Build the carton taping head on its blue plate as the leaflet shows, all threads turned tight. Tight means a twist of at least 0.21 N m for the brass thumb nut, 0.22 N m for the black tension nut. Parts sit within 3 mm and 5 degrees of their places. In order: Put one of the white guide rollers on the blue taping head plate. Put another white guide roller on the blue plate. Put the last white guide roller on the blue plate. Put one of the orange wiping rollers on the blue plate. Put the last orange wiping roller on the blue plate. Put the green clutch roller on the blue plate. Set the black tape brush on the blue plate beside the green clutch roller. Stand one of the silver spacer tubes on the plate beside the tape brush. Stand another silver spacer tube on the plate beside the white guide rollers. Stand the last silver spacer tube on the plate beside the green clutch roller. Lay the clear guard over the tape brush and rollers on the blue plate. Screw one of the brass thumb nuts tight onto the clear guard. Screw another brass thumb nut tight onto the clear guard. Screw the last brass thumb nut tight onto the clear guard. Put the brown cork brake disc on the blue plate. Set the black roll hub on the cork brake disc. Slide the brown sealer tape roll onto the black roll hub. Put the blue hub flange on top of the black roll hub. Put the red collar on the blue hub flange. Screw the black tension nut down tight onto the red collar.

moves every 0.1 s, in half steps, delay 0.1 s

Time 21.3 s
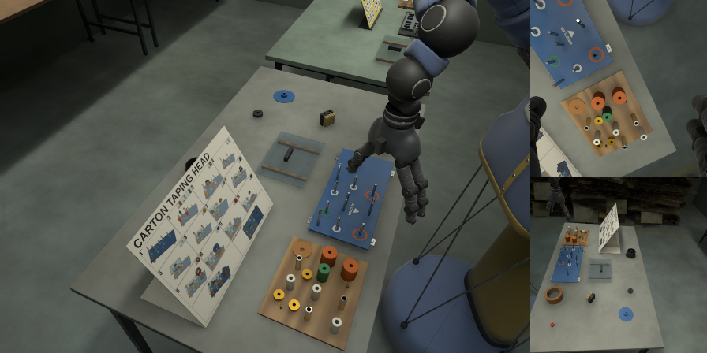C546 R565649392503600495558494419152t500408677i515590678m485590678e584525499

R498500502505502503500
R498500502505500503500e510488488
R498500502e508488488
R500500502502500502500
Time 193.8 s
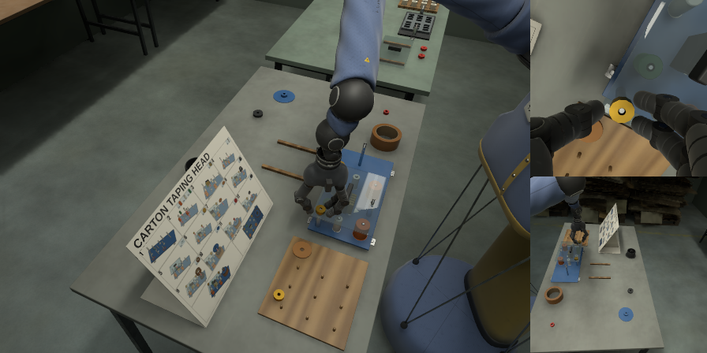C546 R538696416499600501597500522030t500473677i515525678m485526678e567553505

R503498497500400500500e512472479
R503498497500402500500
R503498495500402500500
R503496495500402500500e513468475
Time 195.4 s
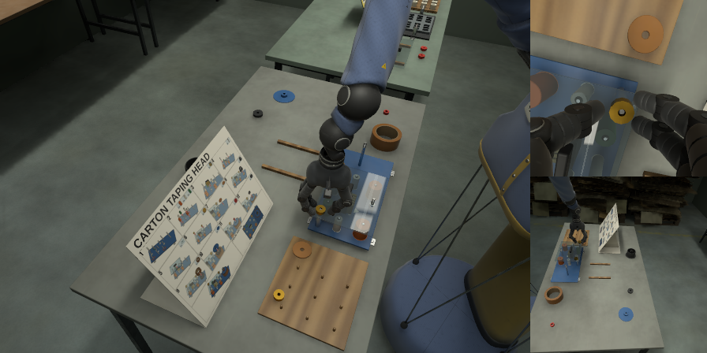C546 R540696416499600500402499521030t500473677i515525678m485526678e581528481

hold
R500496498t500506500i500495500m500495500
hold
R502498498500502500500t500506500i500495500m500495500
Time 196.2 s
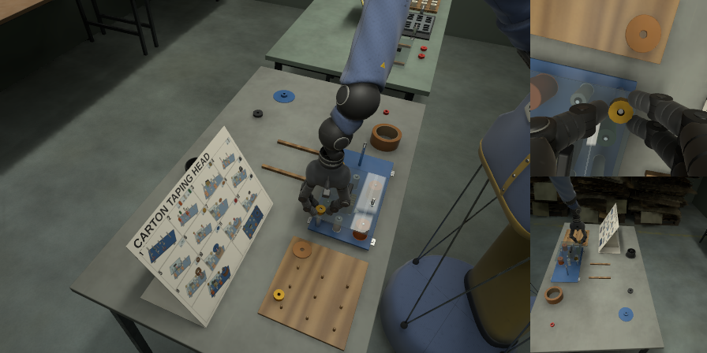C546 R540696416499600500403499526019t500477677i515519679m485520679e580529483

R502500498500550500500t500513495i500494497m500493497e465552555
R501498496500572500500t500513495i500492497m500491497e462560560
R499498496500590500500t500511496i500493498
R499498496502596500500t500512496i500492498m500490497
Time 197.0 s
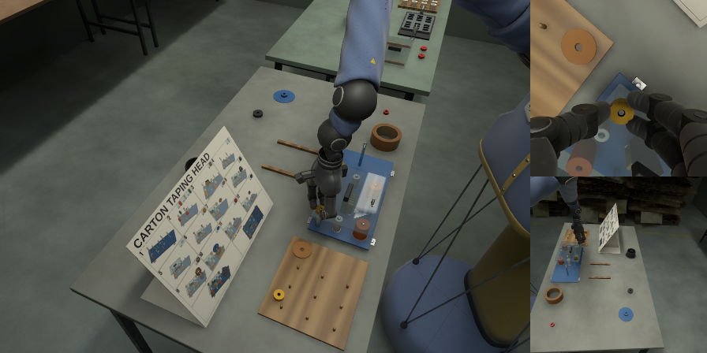C546 R539696416499600500498500600016t500480676i515518677m485519678e569548502

R500496498500598500500
R500498498500598500500e486536519
R500498498500596500500
R500498498500596500500
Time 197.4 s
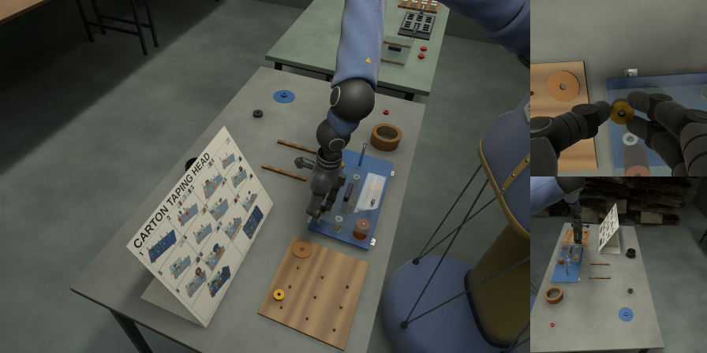C546 R539696416500600500566500575016t500481676i515518677m485520678e566555507

R500498498500598500500e487534517
R500498498500598500500
R502496500500598500500
R502498500500598500500e489536517
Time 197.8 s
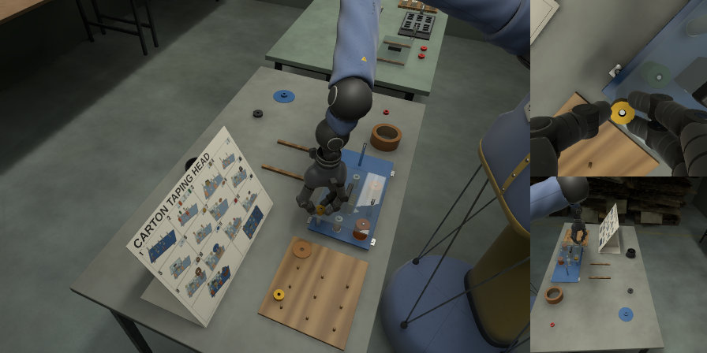C546 R538696416500600500598500520016t500481676i515519678m485520678e564561510

R502498498500594500500
R502496498500590502500e495516505
R502498498500588500500e498508500
R503498497500592500500
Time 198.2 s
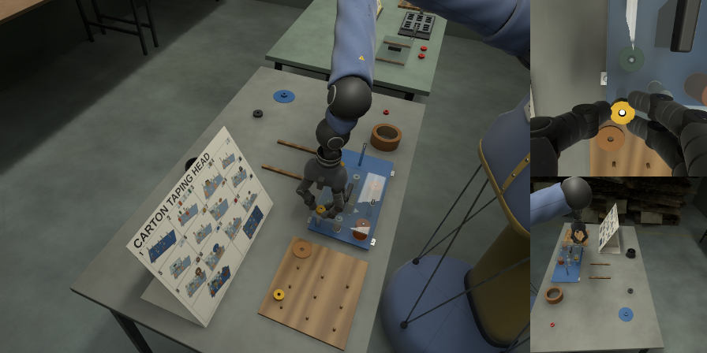C546 R539696417499600500583501445016t500481676i515519677m485520678e562567513

R502496498500596500500
R502498498500598500500e492530512
R503498495500598500500
R503496495500596500500
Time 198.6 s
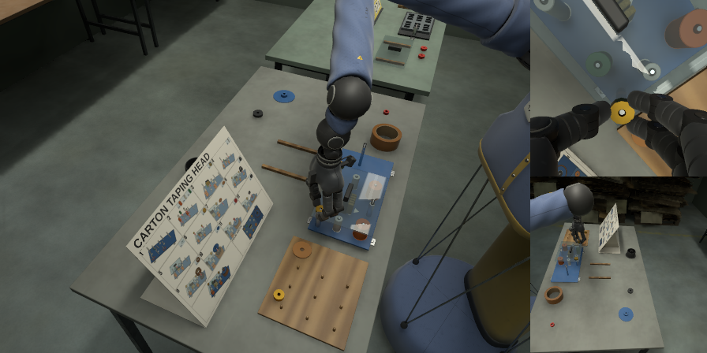C546 R539696417500600500524500403016t500481676i515519677m485520678e561573516

R501498496500594500500e493530508
R501498496500594502500
R503496495500594502500
R501498496500594500500e493528508
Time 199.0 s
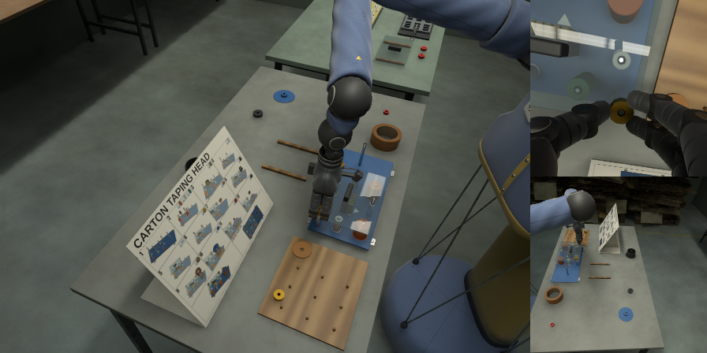C546 R540696417499600500455500411016t500480676i515518677m485519677e559579518

R501498496500594500500
R501498496500592500500
R501496496500562500500e498514500
hold
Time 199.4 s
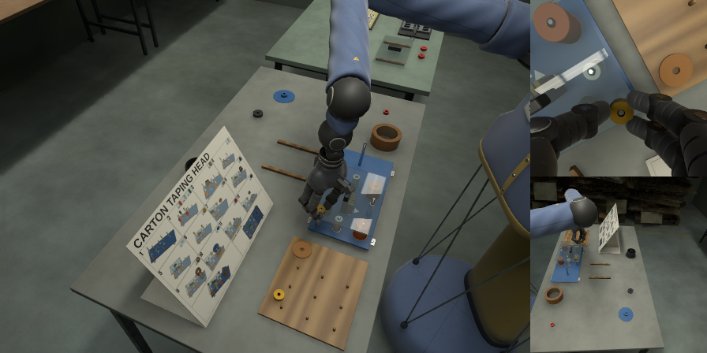C546 R540696417500600500411500454016t500480676i515518677m485519677e558584519

hold
hold
Rt500508497i500495498m500494498e502492498
R500498498500496502500t500501500i500499500m500499500e503482495
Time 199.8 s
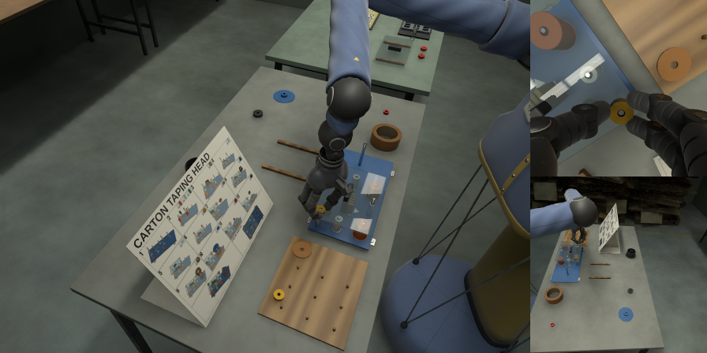C546 R540696417500600500411500455016t500480676i515518677m485519677e559582518

R500498498500488502500t500499500i500501500m500501500e503484495
R500496500500476500500t500498500i500503500m500503500
R500498500500448500500t500497500i500504500m500504500
R500498500500420500500t500497500i500504500m500504500
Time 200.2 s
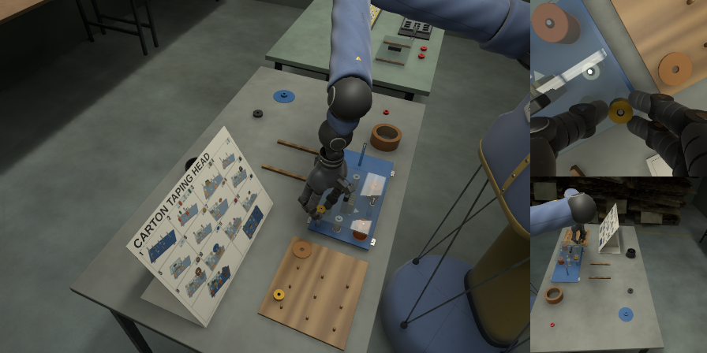C546 R540696417499600500422500437022t500477677i515521677m485522678e559579518

R500498500500408500500t500497499i500503500m500502500e505476495
R500498500500406500500i500503500m500502500
R502498498500406500500t500498500
R500498498500406500500e506474489
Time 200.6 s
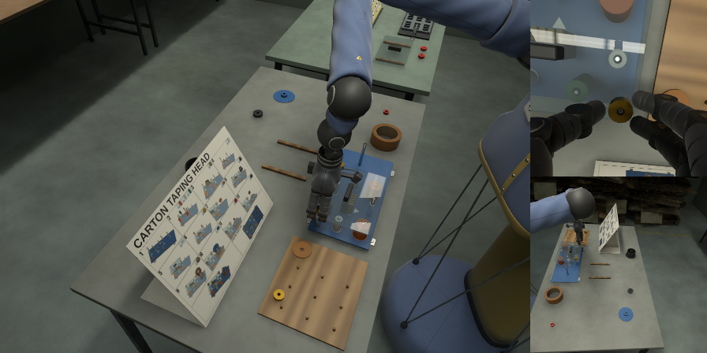C546 R539696417499600500482500402028t500474676i515524678m485525678e560574516

R498496498500406500500
R500496498500404500500
R499498496500402500500e507472486
R499498496500402502500
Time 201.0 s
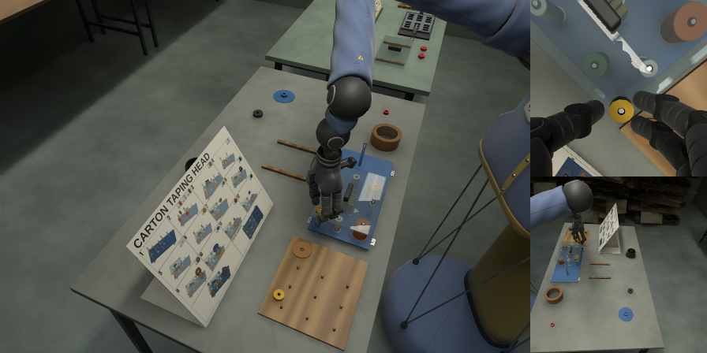C546 R539696417500600500552500415029t500473677i515525678m485525678e562567513

R501496496500402502500i500501500
R502498498500402500500e508470482
R501498496502402500500
R501496496500402500500
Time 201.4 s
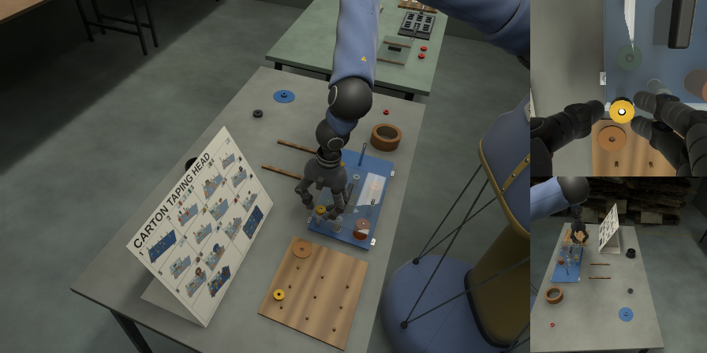C546 R538696416499600501596501473030t500473677i515525678m485525678e564560509

R501498496500402500500
R501498496500402500500e510470479
R503498495500402500500
R503496495500402500500
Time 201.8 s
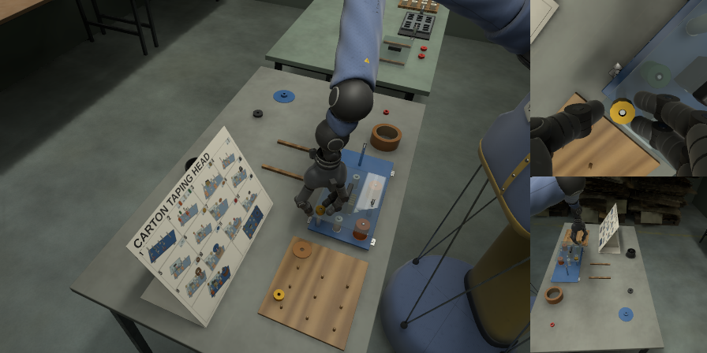C546 R538696416500600500589500546030t500473677i515526678m485525678e567553505

R505498497500402500500e511470477
R503498497500402500500
R503498497500402500500
R503496497500402500500e515470476
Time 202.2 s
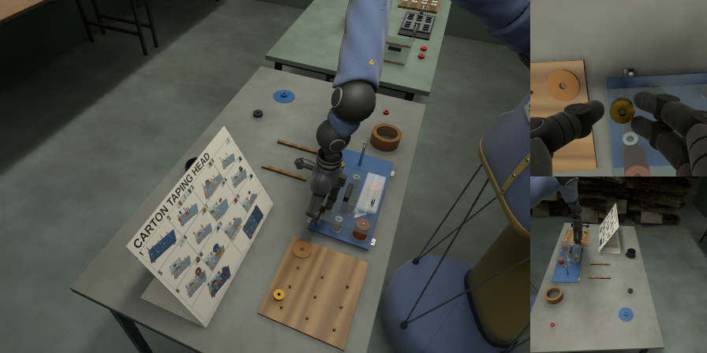C546 R539696416500600501534499594030t500473677i515526678m485525678e569546499

R505496497500402500500
R506496499500402500500e516470472
R504498499500402500500
R504498499500402500500
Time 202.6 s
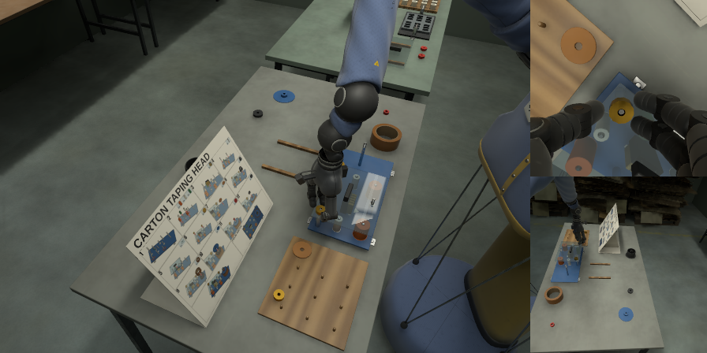C546 R539696416499600501461499592030t500473677i515526678m485525678e574538493

R504498499500402500500e516472470
R502496502500402500500
R504498501500402500500e517474468
R504498499500418500500
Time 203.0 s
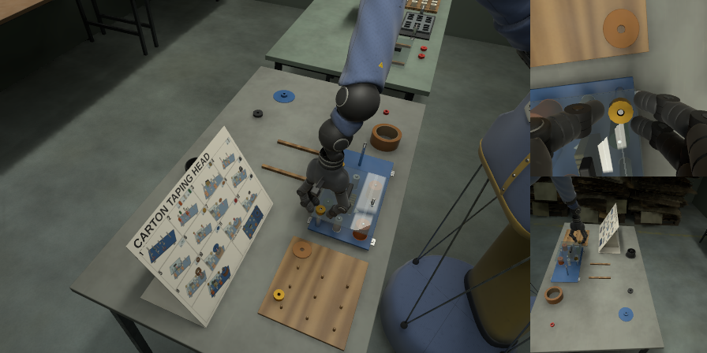C546 R540696416499600501409499541030t500473677i515526678m485525678e578532485

R502498500500456500500
hold
hold
hold
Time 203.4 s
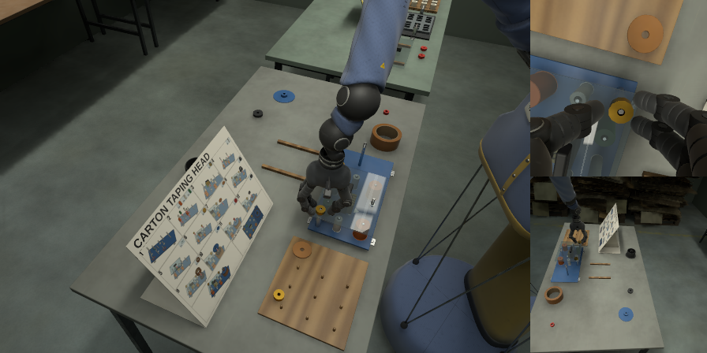C546 R540696416499600500402499522030t500473677i515526678m485525678e579530484

Rt500505500i500496500m500496500
R503498497
R503498497500502500500t500505500m500496500
R502498498500504500500t500505500i500496500m500496500
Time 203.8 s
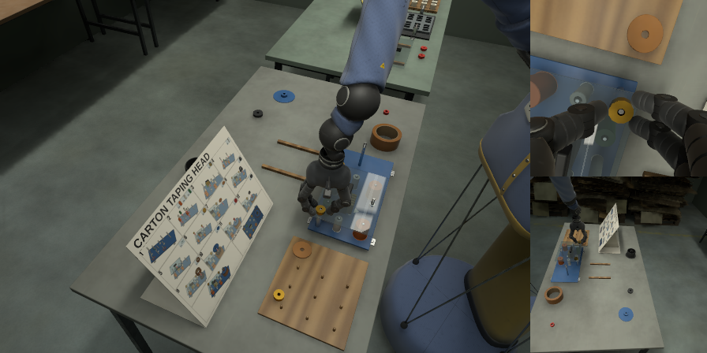C546 R540696416499600500403499523022t500478677i515522678m485522678e579530484

R502498498500508500500t500505500i500496500m500496500
R502498498500514500500t500501500m500501500
R501498496500530500500t500503499i500499500m500498500e478532531
R501498496500550500500t500508497i500496499m500494498e471544545
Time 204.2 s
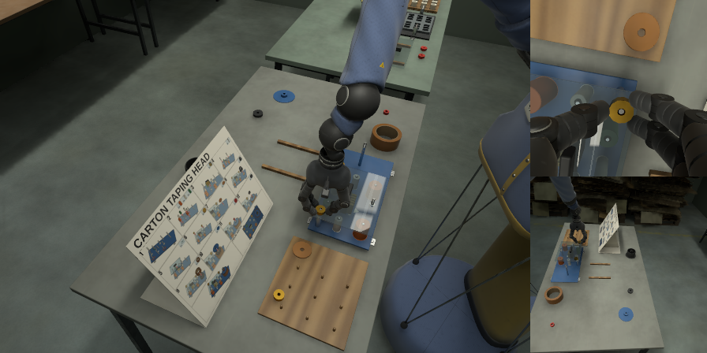C546 R540696416499600500405499531019t500479677i515520678m485521678e579531485

R502500498500572500500t500513495i500493497m500490497
R499498496500590500500t500514494i500491497m500489496
R499498496500598500500
R499498496500598500500t500514494m500490496
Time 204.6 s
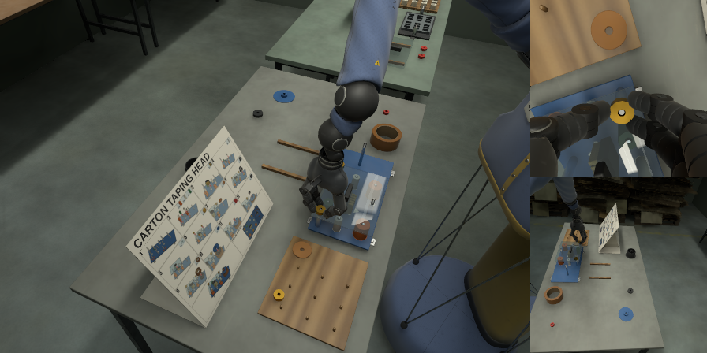C546 R540696416500600500446500584016t500480676i515519677m485519678e572541496

R499498496502598500500t500514495e482534520
R500498498502596500500i500491497
R500498498500596502500
R500498498500598502500e483536524
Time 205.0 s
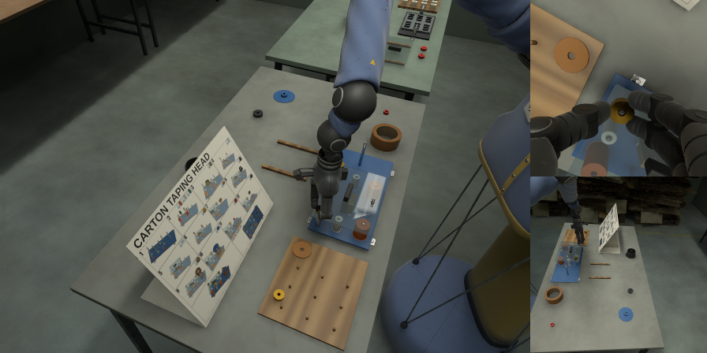C546 R539696415499600500517500599016t500481676i515519678m485520678e569548501

R500498500500598500500
R500498498500598500500e486534519
R500498500500598500500
R502498500500598500500
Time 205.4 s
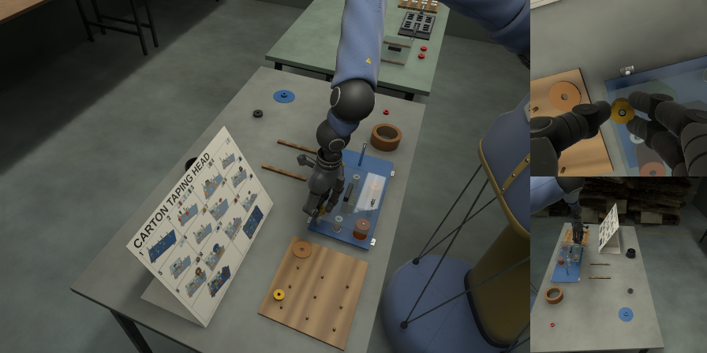C546 R539696416499600500579500561016t500481676i515519678m485520677e566555506

R502498500500598500500e488536519
R502498500500598500500
R502498500500598500500
R502498500500598500500e489534515
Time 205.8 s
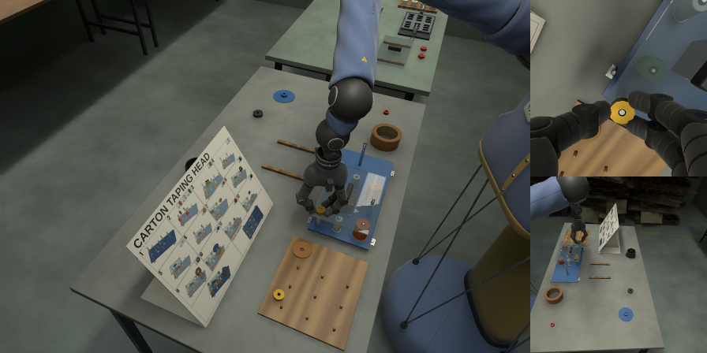C546 R538696417499600500600501491016t500481676i515519678m485520677e563563511

R504498499500598500500
R503498497500594500500e495518507
R503498497500590500500e497512503
R503498497500588500500
